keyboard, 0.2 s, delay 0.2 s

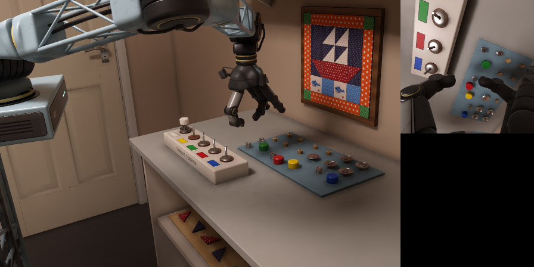R 110 419 1200, -1 100 1, 73 0 69, 46, tips 0 -36 158, 30 124 158, 0 33 160, -30 124 158. Base. Camera 541, -3 35 94, 100 8 0

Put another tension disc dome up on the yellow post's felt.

> d51 f12 s14 q6
